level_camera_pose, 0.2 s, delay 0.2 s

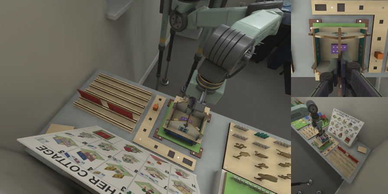R 158 428 236, 0 100 0, -90 0 44, 3. Base. Camera 621, 0 83 55, 100 1 0
R540607309500600500410500544003 B500500500

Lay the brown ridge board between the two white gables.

R540608309500600500410500543017
